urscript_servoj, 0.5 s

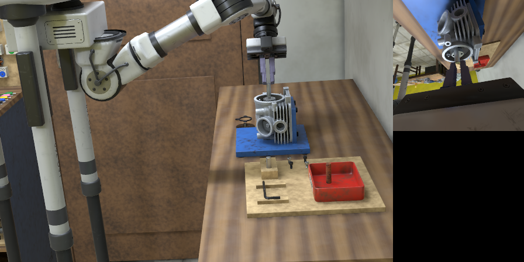R joints 5 118 -105 93 112 -113 -10, 649 215 183, 1 -62 -79, 100 1 0, 11. Torso joints 642. Base. Camera 628 -1573 657, -10 94 -32, 99 8 -8
servoj([0.0819, 2.0576, -1.8255, 1.6293, 1.9516, -1.9732, -0.1734])
rq_move(230)
set_torso([0.642])
set_base([0.000, 0.000, 0.0000])

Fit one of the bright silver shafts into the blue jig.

servoj([0.0811, 2.0527, -1.8279, 1.6306, 1.9480, -1.9705, -0.1708])
rq_move(234)
